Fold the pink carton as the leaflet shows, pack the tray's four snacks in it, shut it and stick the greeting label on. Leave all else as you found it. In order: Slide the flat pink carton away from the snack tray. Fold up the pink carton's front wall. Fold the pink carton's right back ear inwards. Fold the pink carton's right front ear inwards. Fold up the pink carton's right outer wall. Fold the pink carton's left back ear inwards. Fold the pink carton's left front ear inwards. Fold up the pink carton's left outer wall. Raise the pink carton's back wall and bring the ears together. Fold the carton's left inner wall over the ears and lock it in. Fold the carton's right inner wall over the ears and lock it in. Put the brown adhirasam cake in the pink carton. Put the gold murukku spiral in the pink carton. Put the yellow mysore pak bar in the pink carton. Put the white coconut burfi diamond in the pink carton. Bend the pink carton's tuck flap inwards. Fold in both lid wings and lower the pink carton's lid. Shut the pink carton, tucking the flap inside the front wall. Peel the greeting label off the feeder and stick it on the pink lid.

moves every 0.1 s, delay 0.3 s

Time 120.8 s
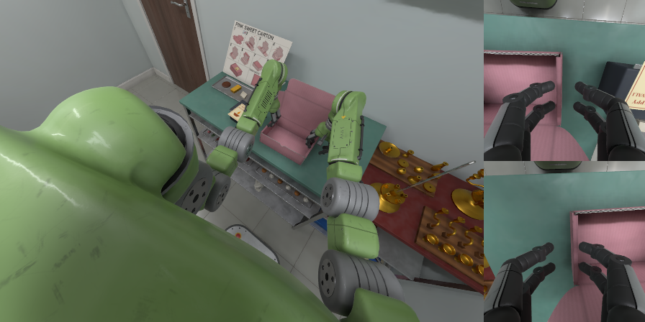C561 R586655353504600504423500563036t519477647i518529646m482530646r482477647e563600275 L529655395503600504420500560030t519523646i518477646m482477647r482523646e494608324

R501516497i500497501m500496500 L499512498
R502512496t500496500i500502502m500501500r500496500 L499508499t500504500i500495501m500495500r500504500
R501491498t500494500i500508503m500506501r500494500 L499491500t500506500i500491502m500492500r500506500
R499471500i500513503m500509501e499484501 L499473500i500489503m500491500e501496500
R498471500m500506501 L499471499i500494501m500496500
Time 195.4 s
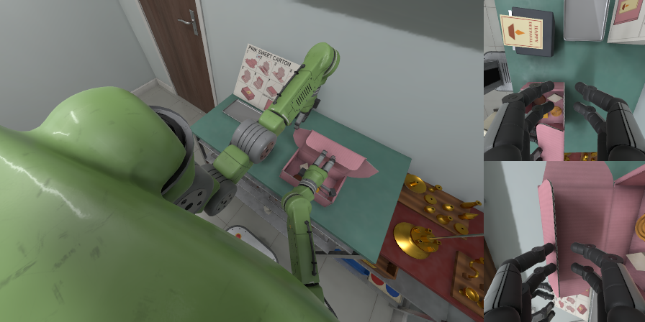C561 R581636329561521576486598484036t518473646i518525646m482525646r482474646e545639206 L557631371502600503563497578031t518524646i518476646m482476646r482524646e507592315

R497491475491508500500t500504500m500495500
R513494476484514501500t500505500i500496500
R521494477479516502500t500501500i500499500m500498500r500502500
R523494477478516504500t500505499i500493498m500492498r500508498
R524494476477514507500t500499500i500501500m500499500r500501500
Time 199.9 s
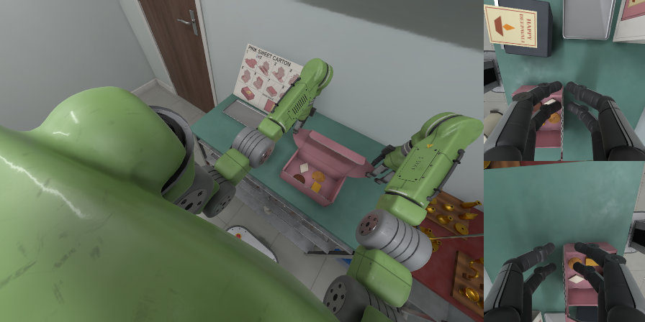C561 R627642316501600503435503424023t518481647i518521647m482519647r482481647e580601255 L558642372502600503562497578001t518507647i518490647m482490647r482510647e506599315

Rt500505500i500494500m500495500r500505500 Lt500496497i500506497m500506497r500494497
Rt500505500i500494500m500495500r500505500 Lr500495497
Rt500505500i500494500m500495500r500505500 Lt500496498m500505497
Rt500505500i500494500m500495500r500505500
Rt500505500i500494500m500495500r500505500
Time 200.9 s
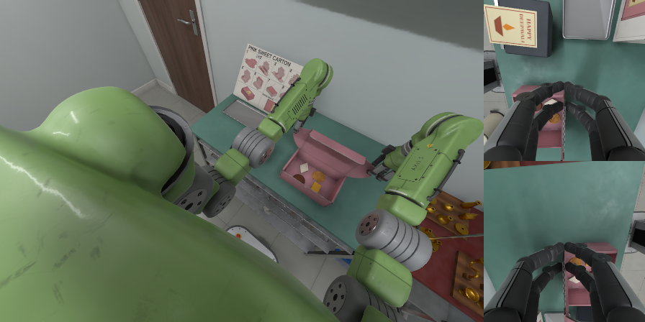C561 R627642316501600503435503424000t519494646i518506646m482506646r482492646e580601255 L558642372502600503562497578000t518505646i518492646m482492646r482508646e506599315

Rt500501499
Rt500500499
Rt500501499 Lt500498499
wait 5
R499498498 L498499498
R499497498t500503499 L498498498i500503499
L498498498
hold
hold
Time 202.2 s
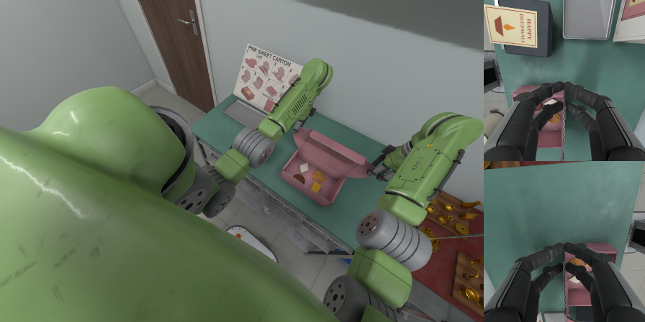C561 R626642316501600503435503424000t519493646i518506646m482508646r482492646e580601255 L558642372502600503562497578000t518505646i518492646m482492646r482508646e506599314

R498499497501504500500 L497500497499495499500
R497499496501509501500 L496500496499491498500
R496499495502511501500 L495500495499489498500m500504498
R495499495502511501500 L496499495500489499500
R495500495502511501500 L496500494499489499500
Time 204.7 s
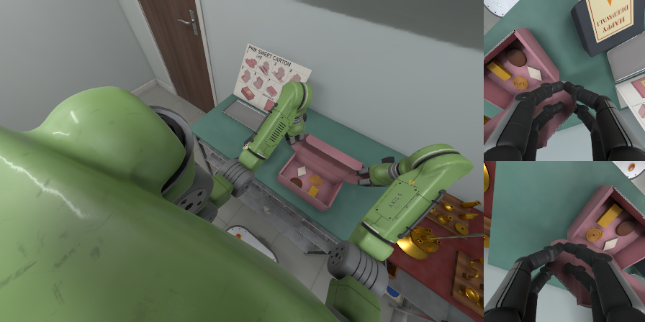C561 R613644309509595528401504516000t518493646i518506646m482507646r482487648e567623239 L554644357525596514463496593000t518505646i518492646m482494645r482513648e492623299

R486503503507518497500 L504502491502489495500
R488503503506515498500 L503502492502491496500
R491502503505512498500 L503501493502491497500
R492502503504510498500 L504501493502491496500
R492502503504509498500 L504501493502491496500
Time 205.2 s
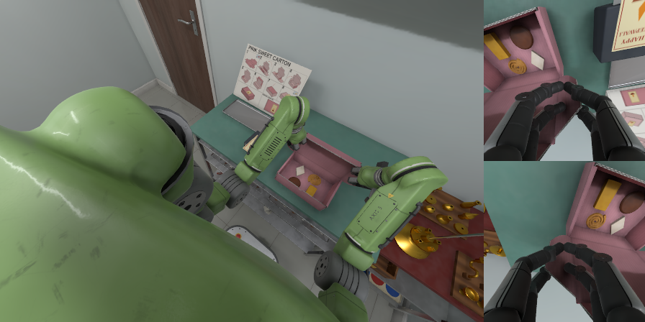C561 R608645310520591537411502545000t518493646i518506646m482506645r482486648e560631234 L555645353530592525441498581000t518505646i518492646m482495645r482513648e489629293

R491502503505508498500 L504501493502492496500
R490502504506507497500 L504502493503492496500
R490503504507506495500 L505502492504492495500
R490502504507504495500 L506502491505492494500
R493501503504502497500 L506502491506493494500
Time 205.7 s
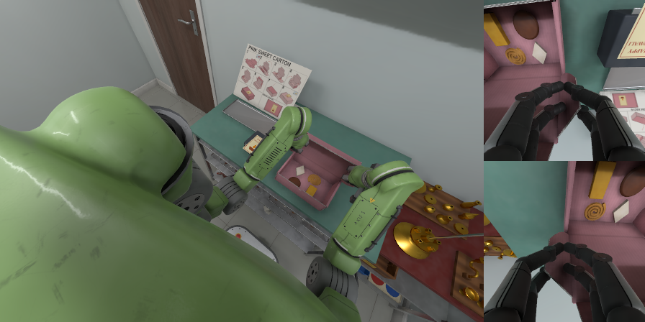C561 R605645312530586541420500559000t518493646i518506646m482504645r482486648e556635230 L557645350532589534428499570000t518505646i518492646m482496645r482513648e488633289

R495501503502501499500t500510495i500485492m500489494r500522490 L507503491507495494500t500490495i500515493m500512495r500478491
R492503507504503497500t500518490i500474484m500478486r500535481 L512504490508494494500t500482489i500527484m500523486r500466481
R487504512507506494500t500521488i500469480m500475483r500540476 L516504489508493493500t500479487i500532480m500526483r500460476
R485504514509507493500m500480487 L518504489509493492500m500520486
R486503514510506493500 L516503490509494492500t500482489
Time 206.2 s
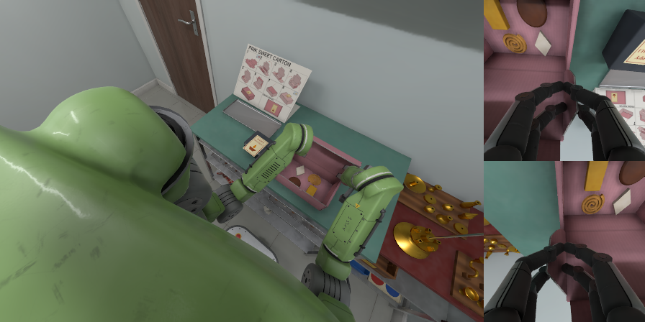C561 R602646314541579545425500567000t519496644i518506645m482497641r482484648e552638227 L561646347535579550418500557000t518501644i518492646m482504641r482517649e484637283

R490501510 L512501492506497495500
R493500506503499498500i500469480m500486490 Lm500515489r500454474
Li500534479
hold
R494499503 L502499496501503499500
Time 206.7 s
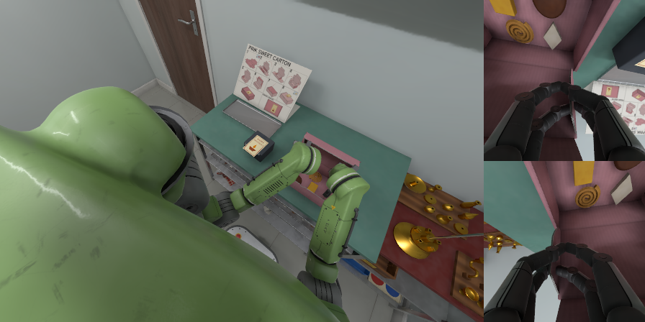C561 R599647318551571549432498573000t519497644i518507646m482492639r482479650e549641223 L565647345536571560413502549000t518500644i518491646m482507640r482522650e482640279

R489500503502498498500 L500501496503503498500
R484502504505499496500 L497503495505503497500
R482505502507498494500 L495506493508503495500
R483506500508498493500m500488491 L494506492509503494500
R487504500506497495500 L497505493507503495500
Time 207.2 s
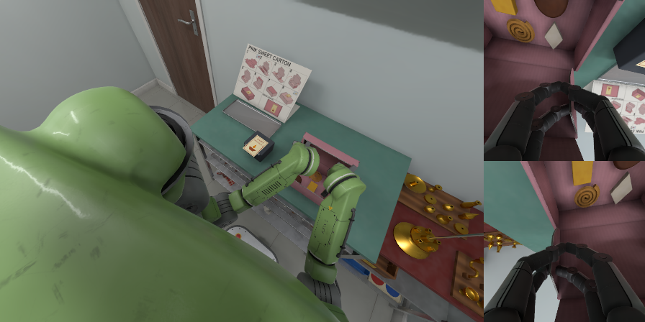C561 R597648318553568550433497574000t519498644i518507646m482491638r482478650e547642221 L564648345538568562413503549000t518500644i518491646m482507640r482522650e478641278

R492502502 L501502495503503498500
hold
hold
R492506497505497494500 L497508492507504496500
R488513491510496490500 L491516487513505492500
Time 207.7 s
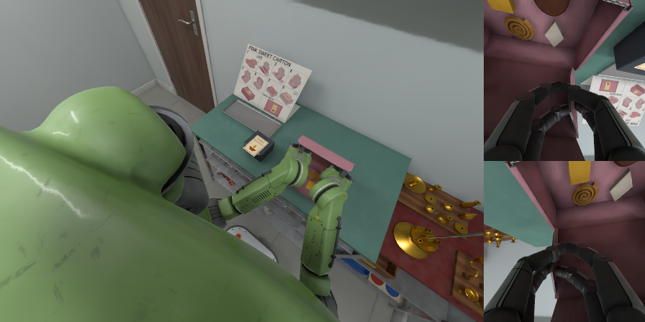C561 R594649318557561555433495574000t519498644i518507646m482490638r482477650e546643215 L562649344542561567413505549000t518500644i518491646m482507640r482523650e471643274

R486518486511494488500 L484520486515507491500
R489519484510493489500t499517490 L480521491513509493500
R493521483508491489500 L477521498512509495500
R498521483505491490500 L477520502510508497500
R499515489502494494500 L485513502506505499500m500517488r500457475
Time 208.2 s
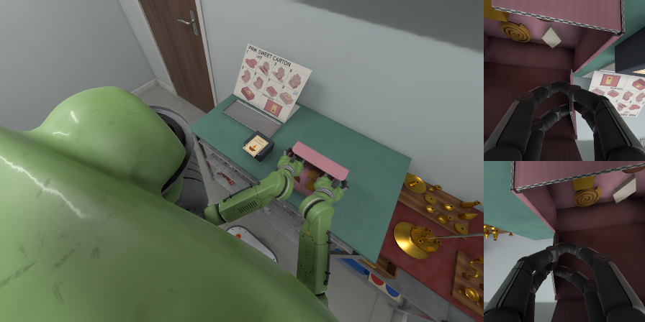C561 R591655313562544565430495571000t519498644i518507646m482491638r482479650e544644198 L556655341552543574417506555000t519500644i518491646m482506640r482520650e454644268

hold
hold
hold
R500500500500500500500
hold
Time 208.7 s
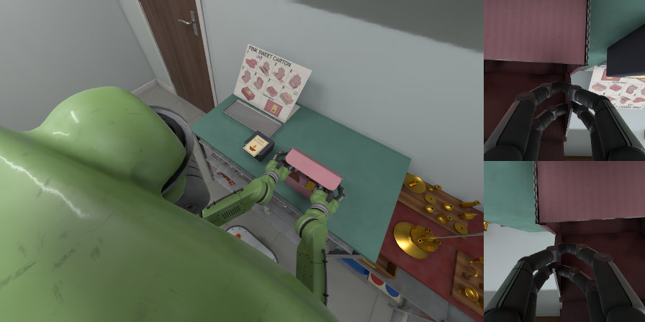C561 R591659309561535572424498565000t519498644i518507646m482495639r482482650e542643189 L550660342558535574421502561000t518501644i518492646m482501641r482513649e445642262

hold
hold
R500500500500500500500
hold
Rt499516490i500469480 Li500532480
Rt499515489 Lt500483489
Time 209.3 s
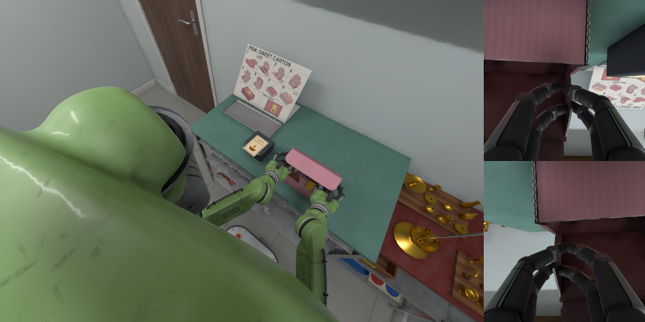C561 R591659309562534571425497566000t519498644i518507646m482495640r482483650e542643189 L550660342558534574421502561000t518501644i518492646m482501641r482513649e445642262

Ri500470480r500540477 Lt500484488i500531480
Rt499511491i500475483m500487492r500537479 Lt500483489
Rt499498498i500491494m500502501r500523489
Rt500485502i500509501m500517506r500506496 Li500531480
Rt500481503i500514503m500521507r500500497 L499503500i500532480
Rt500480505i500514503m500522506r500500497 Lt500482489
Rt499480506i500508502m500511503
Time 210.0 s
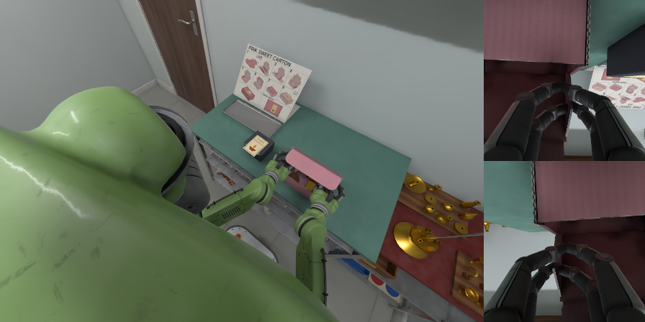C561 R591659309562534571425496567000t519496642i518508645m482499641r482483649e542643189 L550660342558534574421502561000t518501644i518492646m482502641r482514649e445642262

Rt499481507i500502500m500504501r500504497
Rt499480507r500506497 Lr500462476
Rt500489504i500495498m500495498r500509497
Rt500496502i500490496m500490496r500514496
Rt500497501i500489496m500489496r500515495
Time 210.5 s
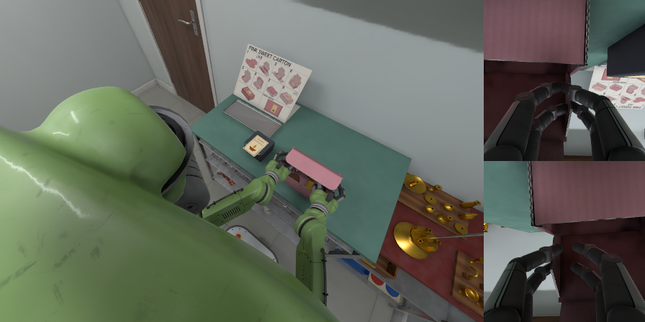C561 R590659310561534571425496566014t518490643i518520647m482517647r482477647e542643189 L551660342558534574421502561000t518501644i518492646m482501641r482513649e445642262

Rt500497502
R493497490498498499500t500495503m500497499r500512496
R481493476t500493504i500501501m500502501r500509498 Lt500482489
R476484465t500490505i500504502m500505502r500505499
R478474460t500481506i500512503m500515504r500496500
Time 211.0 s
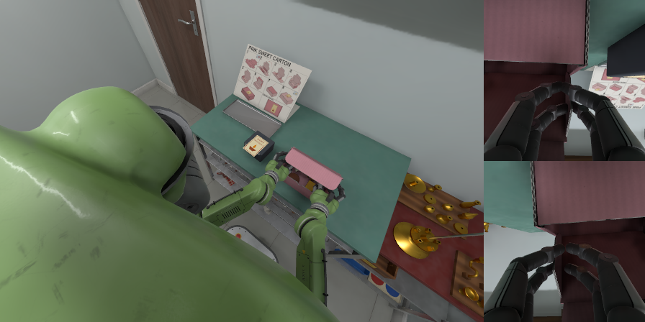C561 R588659307560535572424497565000t519495641i518509643m482507643r482482646e542643187 L550660342558534574421502561000t518501644i518492646m482502641r482513649e445642262

R487463462t500473506i500520502m500523503r500485500
R496457466498501498500i500520502m500522502r500482501 Lt500484490i500534479
R501461478491502494500t500463509e509489494 Lt500487492e502501498
R498472497483503489500t499470504r500493500 Li500537478m500525486
R495484513476504486500t500491501i500503500m500504500 Lr500465477
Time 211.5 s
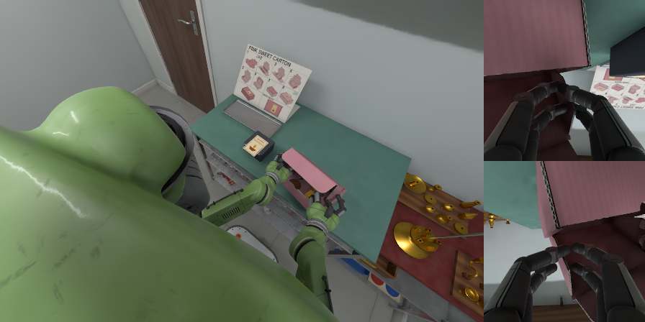C561 R580644292560535572424498565022t519489642i518526647m482526647r482473646e548635171 L550660341559535573421503562000t518495641i518488647m482498642r482510648e444642262

R493491519472503487500t500499500 Lm500524485
R493494521470501491500t500504500m500503500
R494495521470499494500
R495496520470497496500
R495496520470495498500
